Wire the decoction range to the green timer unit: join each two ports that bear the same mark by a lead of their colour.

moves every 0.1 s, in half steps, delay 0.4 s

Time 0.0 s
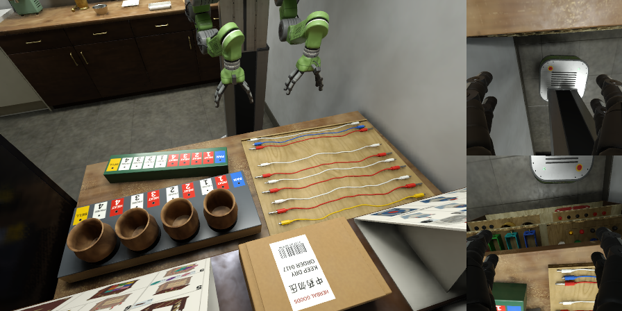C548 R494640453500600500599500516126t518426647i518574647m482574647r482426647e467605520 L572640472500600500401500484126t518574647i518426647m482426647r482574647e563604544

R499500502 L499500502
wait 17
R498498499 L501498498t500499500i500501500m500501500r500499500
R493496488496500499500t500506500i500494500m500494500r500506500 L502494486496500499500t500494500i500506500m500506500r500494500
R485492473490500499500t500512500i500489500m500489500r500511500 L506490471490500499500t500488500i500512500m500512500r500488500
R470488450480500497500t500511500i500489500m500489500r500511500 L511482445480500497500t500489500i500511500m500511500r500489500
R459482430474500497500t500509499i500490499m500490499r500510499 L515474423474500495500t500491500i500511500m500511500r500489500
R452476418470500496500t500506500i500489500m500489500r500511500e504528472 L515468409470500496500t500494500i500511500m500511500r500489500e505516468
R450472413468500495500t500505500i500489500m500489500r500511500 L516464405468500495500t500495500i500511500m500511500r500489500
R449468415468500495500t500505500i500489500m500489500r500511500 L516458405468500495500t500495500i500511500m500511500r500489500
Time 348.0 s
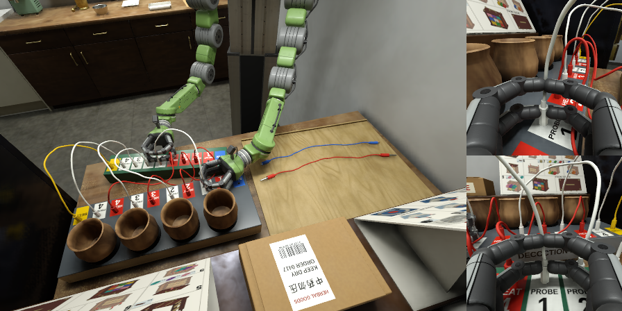C548 R427646377508499400400499492000t518495630i518505630m482510629r482490629e456637507 L470647349422505438438502578000t518505630i518494631m482490629r482510629e543621456

R502510499t500495499i500503498m500498499r500501499 L502516501
R502500501t500490501i500511501m500505502r500494502 L504510501
R502492501t500491500i500511500m500506501r500493501 L503508503
R503480497502502499500i500509502m500506501r500493502
R503476497t500498501i500503501m500506501r500493502 L503508503
hold
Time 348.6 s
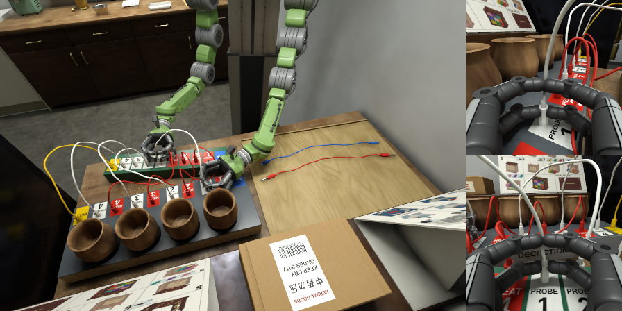C548 R427646378508501400400499492003t518489629i518508629m482512630r482489629e456637508 L470647349422506438438502578000t518505630i518494631m482490629r482510629e544622457

Rt500501500m500502501r500497501
R502498499
hold
hold
hold
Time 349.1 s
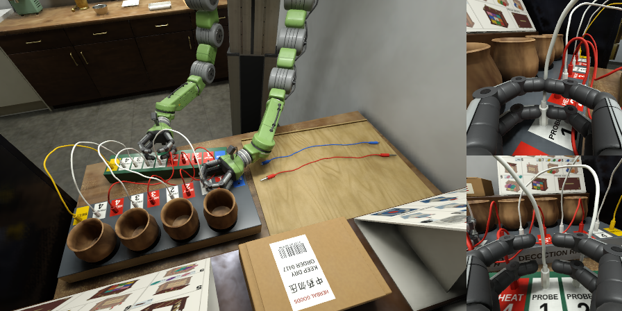C548 R427643377507502400400500493016t518484631i518516631m482517631r482484630e457636509 L470647349422506438438501578000t518505630i518494631m482490629r482510629e544622458

Rt500505500i500495500m500495500r500504501
hold
Ri500495499m500495499r500505500
Rt500503501i500495500m500495500r500506500
Rt500503500i500495500m500495500r500506500
Rt500503500i500495500m500495500r500505500
Rt500504500i500495500m500500499r500501500
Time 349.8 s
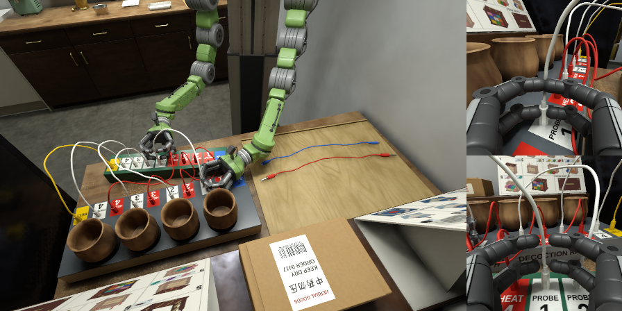C548 R427643377507502400400500493007t518489630i518512631m482512631r482488631e457636509 L470647349422506438438501578000t518505630i518494631m482490629r482510629e544622458

Rt500505499i500494499r500501499
Rt500505499i500494499
Rt500506495i500490493m500490495r500510494
Rt500514489i500478483m500478486r500522485
Rt500516486i500475479m500476483r500524482
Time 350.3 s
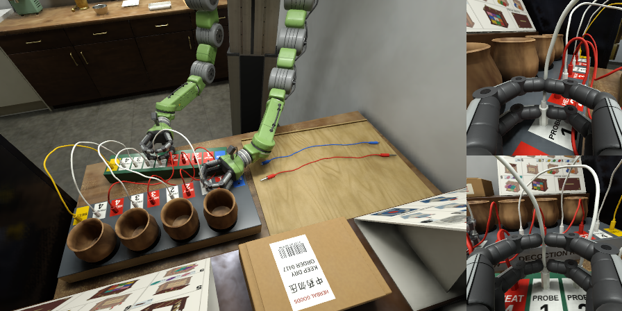C548 R427643377507502400400500493000t518492632i518508632m482511631r482491632e457636509 L470647349422506438438501578000t518505630i518494631m482490629r482510629e544622458

Ri500476481
Rt501512491i500481486m500479486r500521485
R502506501t501511493i500483489m500481488r500518487
R502516501
R502524501t500512492i500481487m500479487r500520486
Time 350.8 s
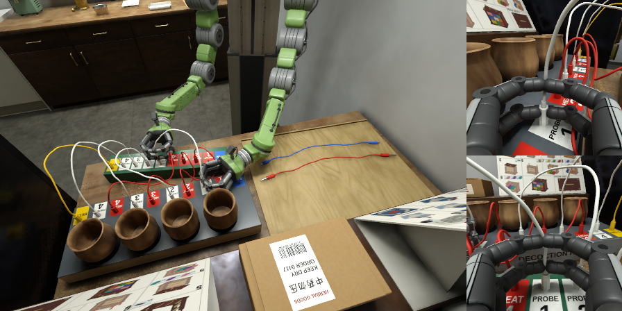C548 R427643377507502400400500493000t518494629i518504629m482508630r482494630e457636509 L470647349422506438438501578000t518505630i518494631m482490629r482510629e544622458

R501530502t500515489i500478483m500476483r500524482
R501534502t500517487i500475479m500473479r500527478
R501534502501500498500t500519484i500472475m500470475r500530474
Rt500521482i500470471m500468472r500532470
R501534502501498498500t501523480i500467467m500466468r500534466
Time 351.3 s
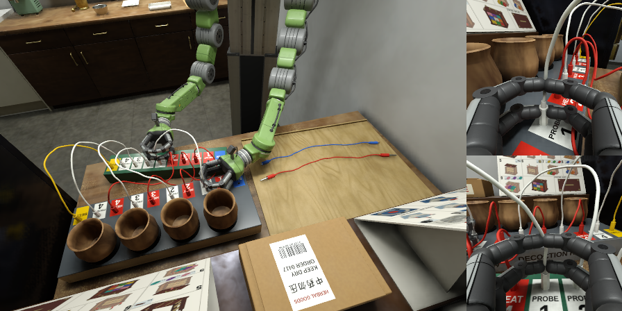C548 R427643377507501400400499493000t518494629i518504629m482508630r482493630e456637508 L470647349422506438438502578000t518505630i518494631m482490629r482510629e544622457

hold
R501534504502500499500i500468468r500534467
Rt499522481m500467469
hold
Lm500534469
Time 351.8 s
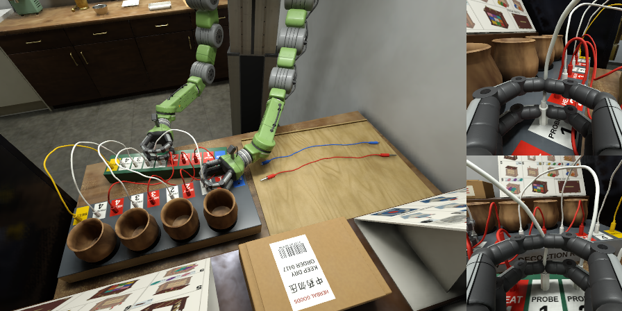C548 R427643377507499400400500493000t519495629i518504629m482507629r482493629e456637508 L470647349422505438438502578000t518505630i518494631m482490629r482510629e544622457

hold
hold
R503520503 L500502500
R503508503 L500496500
R501506502 L502494501
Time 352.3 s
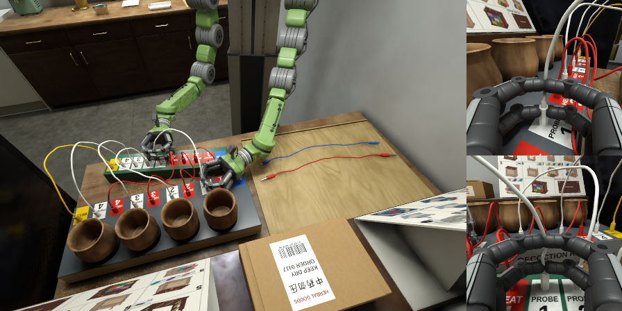C548 R427643377507499400400500493000t518495629i518504629m482507629r482493629e456637508 L470647349422505438438502578000t518505630i518494631m482490629r482510629e544622457

R501504502 L501492502500500500500
Lr500466469
hold
hold
hold
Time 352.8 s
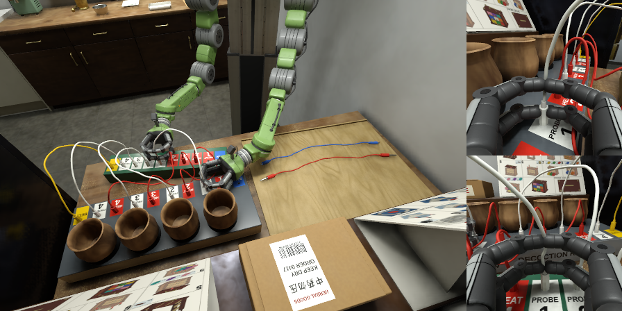C548 R427643377507501400400500493000t518495629i518504629m482507629r482493629e456637508 L470647349422506438438501578000t518505630i518494631m482490629r482510629e544622458

R503508505 Lt501477479i500535464m500534470r500467470
Rm500470471r500531470 L502494501t501486493i500526483m500526487r500475487
Lt500513512i500494509m500496511r500505511
Lt501534515i500464514m500470516r500531516
R501512502 Lt501541511i500456511m500464512r500535512
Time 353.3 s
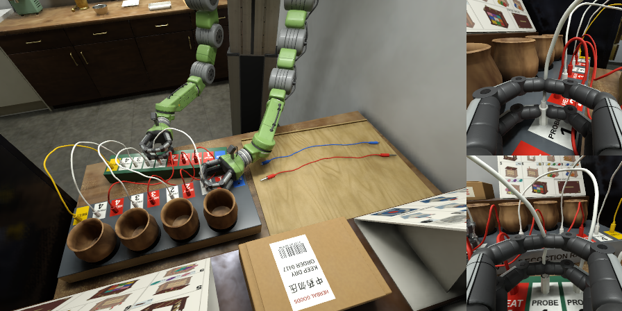C548 R427642376507500400400500493000t518495629i518504629m482505628r482496628e456637508 L470647349422506438438501578000t518505630i518494631m482490630r482510629e544622459

Lt500529504i500464506m500467506r500532506
Rm500469471 Lt500511501i500486501m500486502r500514502
L501502502t500501500m500496501r500504501
Li500501500m500501500
hold
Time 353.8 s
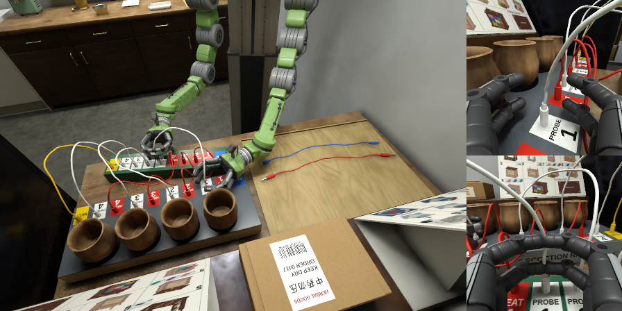C548 R427642377507500400400500493000t518495629i518504629m482505628r482496628e456637508 L470646349422506438438501578072t519545647i518456647m482458646r482542646e544622458

hold
L501500502
R501512502 L507502506
L519500514
L533496524
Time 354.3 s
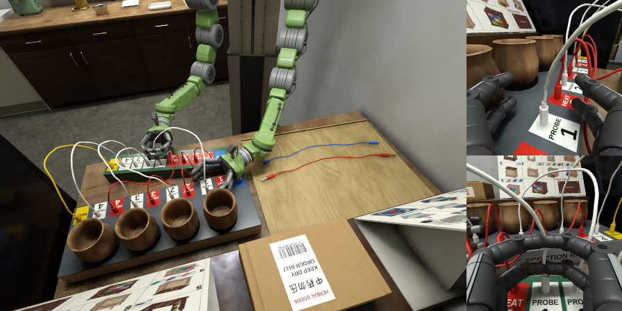C548 R427642377507500400400500493000t518495629i518504629m482505628r482496629e456637508 L470646349422506438438501578076t519546647i518454647m482454647r482547647e544622458

L553494532502500499500
L569492536505500495500
L578480534508500492500
L577466528510500488500
L564464518509500490500
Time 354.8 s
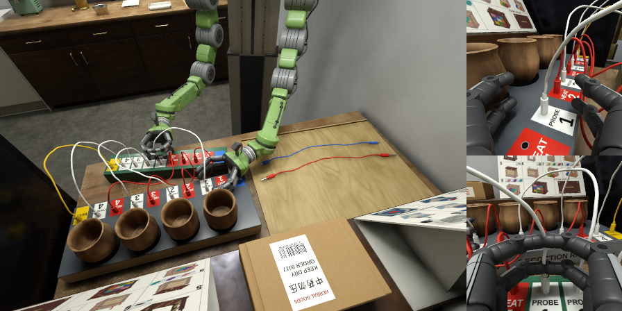C548 R427642377507500400400500493000t518495629i518504629m482505628r482496629e456637508 L477646354422507438438501578076t519546647i518454647m482454647r482547647e548626465

L545470511507500491500
R502512501 L524482505
hold
L500500500502500501500
hold
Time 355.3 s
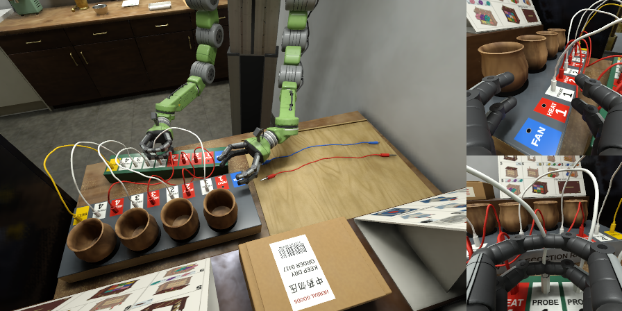C548 R427642377507500400400500493000t518495629i518504629m482505628r482496629e456637508 L495640360423518439438500578076t519546647i518454647m482454647r482546647e556627474

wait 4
L498500499
hold
hold
hold
Rt501519486i500470475m500472477r500529476 L498488501501502496500
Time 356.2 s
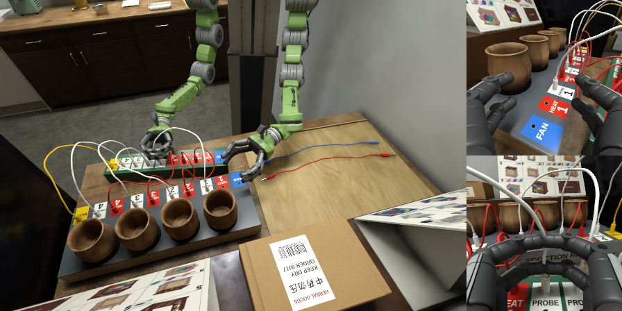C548 R427642376507500400400500493000t518495629i518504629m482505628r482496629e456637508 L495639360423519439438500578076t519546647i518454647m482454647r482546647e556626474

R501508502t500501505i500491501m500492502r500509501 L498474501500504492500
R503504505t500474516i500527516m500521515r500473517 L498456499501508488500
R502500509t500461515i500541515m500536515r500460516 L498444499502510486500
R500494521500500500500t500461509i500547510m500545512r500453511 L498434499502510484500
R501486542t500481503i500525503r500459504 L499432502503510482500
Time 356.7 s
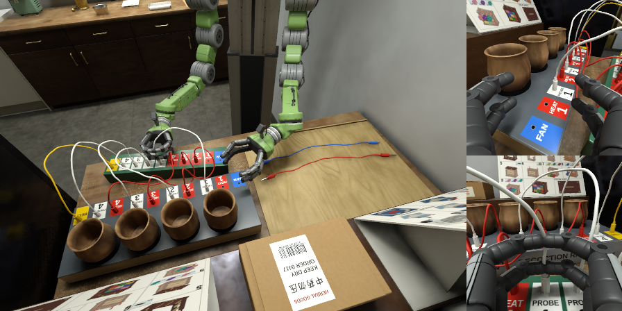C548 R427642377507500400400500493000t518494631i518504631m482506630r482495630e456637508 L495636360423521440439501579076t519546647i518454647m482454647r482546647e556625474

R500488566506500500500t500496500i500507500m500531501r500465499 L499424502503510482500
R497484584510498501500m500522498r500475497 L499418502503512480500
R496474595515496504500t500500499i500498500m500522498r500474497 L498416506504512478500
R500462589521492508500t500499500m500522497r500474496 L497418510503512480500
R504440559523486513500i500499500m500522496r500473495 L493432509503510482500
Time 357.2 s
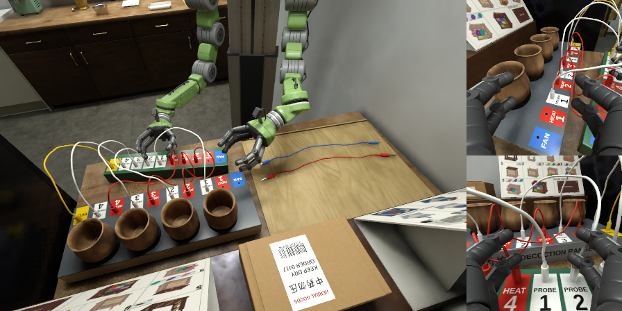C548 R427640383507502400400500493078t518454647i518548647m482541648r482460648e459637515 L494620360422534447446508584076t519546647i518454647m482454647r482546647e555616468

R506410524524480519500m500522496r500472495 L495446505502510484500
R507392504523476523500m500517497r500475495 L498454501502508486500
R504400499525476524500m500495501r500503500 L499458498503508488500
R502402499525476524500m500485502r500517503 L497460497503508488500
R502402501523476523500m500485502r500519503 L496458501502508486500
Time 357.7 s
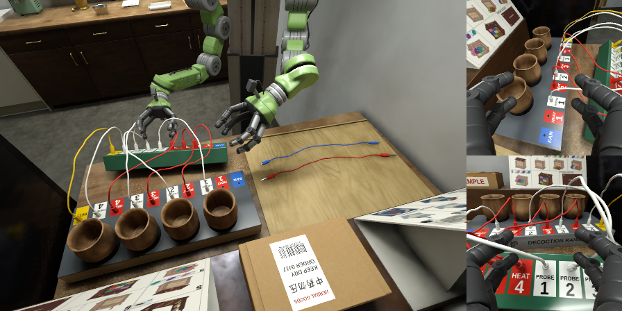C548 R427627399514519403402492484077t518454646i518546647m482559645r482440645e462631521 L493602361424548456457514589076t519546647i518454647m482454647r482546647e553603458

R504406501523474523500m500490501r500513502 L497458503501506488500
R504412501523474523500 L498460506501506488500
R504416499523476523500 L499464504501506490500
R505420497521478521500 L499466502501506490500
R504436499518482518500 L499476502502504492500
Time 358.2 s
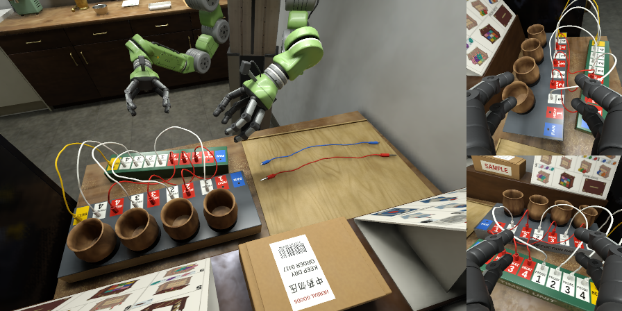C548 R428603399528542414411478460076t518454646i518546647m482548646r482451646e449618505 L492592360427558462465516592076t519546647i518454647m482454647r482546647e551591452

R504456501511488513500 L499482502502504494500
R503478503506494508500
hold
hold
hold
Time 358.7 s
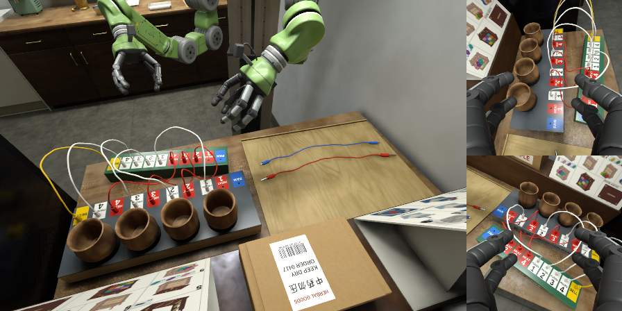C548 R429586398533561428424472442077t518454646i518546647m482546647r482454647e441599491 L492585360431564467470517594076t519546647i518454647m482454647r482546647e549583448

hold
hold
R502500501 L503498503
L505498504
hold
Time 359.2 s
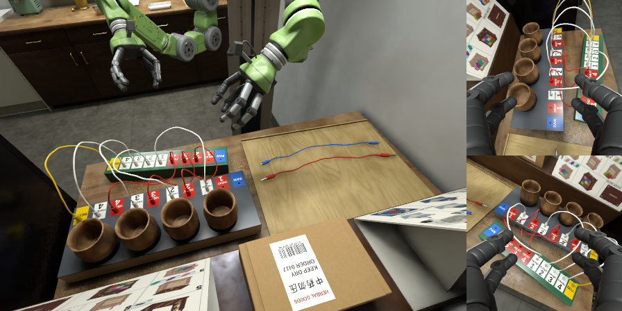C548 R429585398533562429424472441077t518454646i518546647m482546647r482454647e440598490 L492585361431564467471517594076t519546647i518454647m482454647r482546647e549582448

hold
hold
B499503505
B496512519
B492522535
B490527542
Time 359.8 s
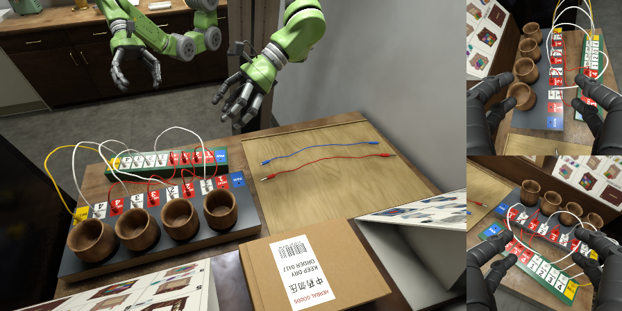C548 R429585398533562429424472441077t518454646i518546647m482546647r482454647e440598490 L492585361431564467471517594076t519546647i518454647m482454647r482546647e549582448

B491523536
B495514520
B497510515
B496515524
B494524537
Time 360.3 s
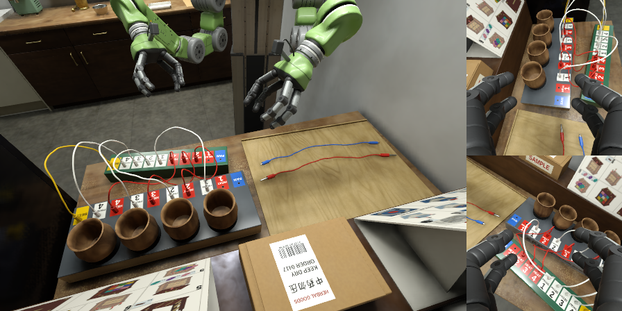C548 R456584392540562433432471433077t518454646i518546647m482546647r482454647e456598485 L523585361434564459461517590076t519546647i518454647m482454647r482546647e569583454

B494526540
B495520530
B498512517
B498513517
B498520530
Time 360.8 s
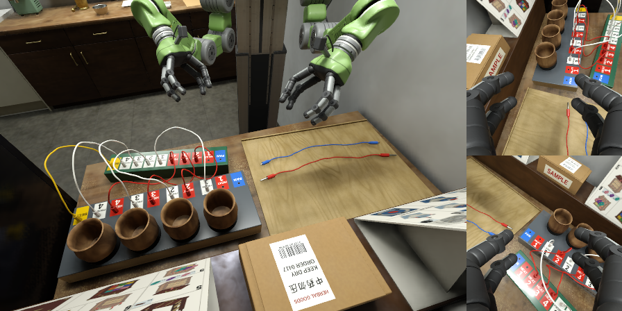C548 R476586387548561437438473426077t518454646i518546647m482546647r482454647e471598480 L546585363440565453452518586076t519546647i518454647m482454647r482546647e587582461

B496526540
B497524538
B498516523
hold
hold
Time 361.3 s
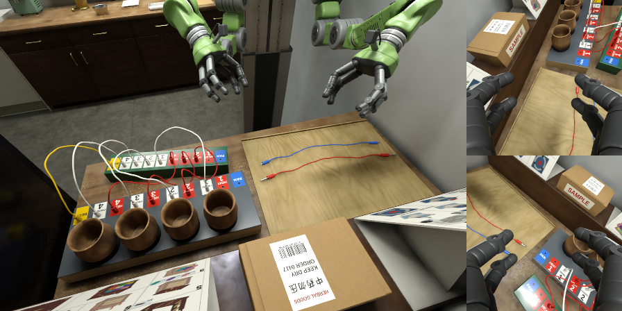C548 R501586384554561442446473421077t518454646i518546647m482546647r482454647e487598476 L572585368445565448444518581076t519546647i518454647m482454647r482546647e604582468

hold
hold
hold
hold
hold
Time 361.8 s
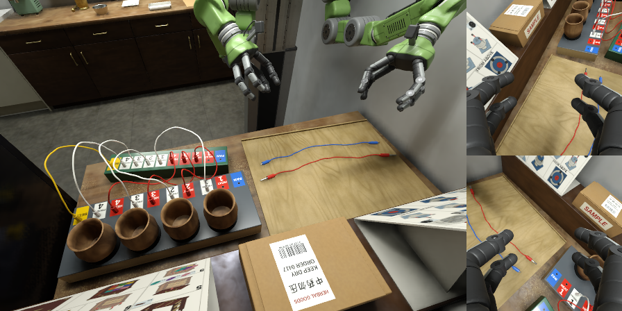C548 R514585385555562444449472419077t518454646i518546647m482546647r482454647e494598475 L587585371446564445441517579076t519546647i518454647m482454647r482546647e611582472

hold
hold
R492500500501500498500
R496504501500500500500t500502500i500496498m500496498r500503498 L497502503501500498500t500497499i500504498m500504498r500497499
R506514500503496505500t500507494i500490490m500491490r500509490 L509516507504502495500t500492492i500510490m500509490r500491491
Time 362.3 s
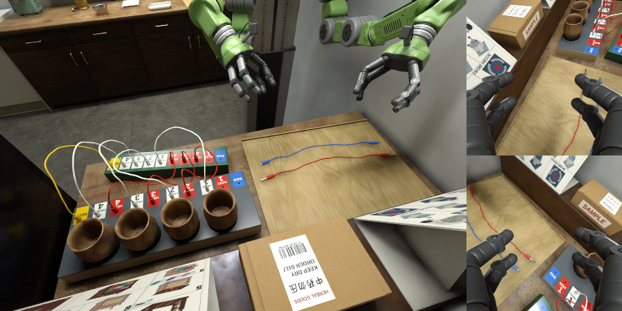C548 R515585385555562444449471419077t518454646i518546647m482546647r482454647e494598475 L588585371446564445440517578076t519546647i518454647m482454647r482546647e611582472

R515532498505492512500t500510490i500487484m500487484r500512485 L521532512505504491500t500489488i500513485m500512485r500488487
R523554494507488519500t500511486i500489487m500489487r500512487 L536556519509508484500t500488486i500511487m500511487r500489486
R527574491510484524500t500510490i500490493m500489493r500511493 L545574523512510479500t500491491i500510493m500510493r500490491
R527584487513482527500t500507494i500490498m500489498r500511497 L551586527515510475500i500510498m500510498r500490496
R523586486513482529500t500504498i500488500m500488500r500510499 L552588529516510473500t500498499i500511499m500510499r500490499
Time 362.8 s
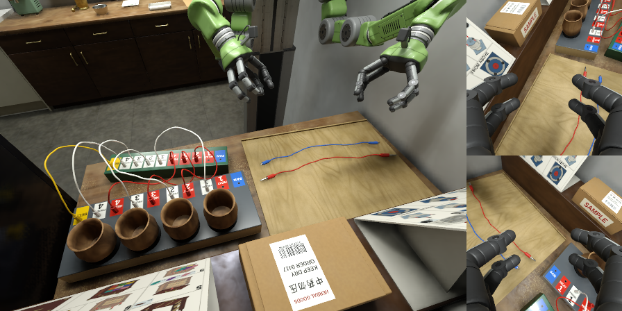C548 R515588384554565447452472417058t518461641i518535637m482536637r482464638e495598474 L588588372448567447442518580057t519538639i518465638m482464638r482537639e611583472

R518586486512482530500t500504499i500495500m500495500r500505500 L556586530518512474500t500497500i500505500m500506500r500489500
R516584486512480530500t500506500i500495500m500495500r500505500 L562584532518512472500t500494500i500505500m500505500r500495500
R515580485512480530500t500506500i500496500m500497500r500505500 L566580533516512471500t500493500i500504500m500505500r500495500
R513578485514480531500t500504500m500497500r500504500 L566578531516512471500r500498500
R509574484514480531500t500504500e524506459 L568576532516512471500t500496500e506504493
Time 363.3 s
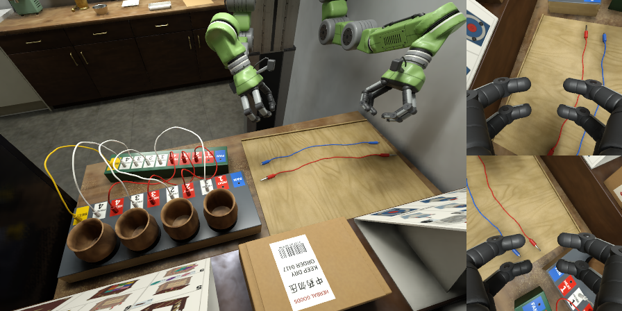C548 R521611380544582462473472408032t518472631i518520631m482520631r482479631e500600469 L601611378459583462454518587033t519528631i518479631m482479631r482521631e613587473

R505572483512480530500t500505500 L570572530516512471500t500496500
R503568482513480529500t500500499m500499500r500501500 L572570531518512472500t500500499i500502499m500502499r500498499
R501564482513482529500t500503498i500494497m500493497r500506497 L573562529516512471500t500497498i500507497m500506497r500493497
R500558479513482529500t501500500i500499500m500499500r500501500 L573558529516510473500t500499500i500501500m500500499r500499500
R497550481509482527500t500502501i500502501m500502501r500498501 L566550525513510475500t500498501i500498501m500498501r500502501
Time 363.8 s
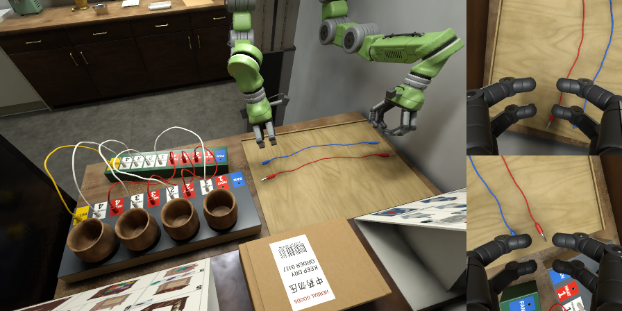C548 R523632376525595480498480402020t518481631i518517631m482517631r482483631e506602460 L620632386479595479469514594020t519519631i518483631m482483631r482517631e616590474

R496534486507488521500i500503501m500503501r500497501 L549536518510508480500t500499501
R498520493504492514500 L529522514506504487500
R498508499t500501500 L512506510
L503500505501500498500
hold
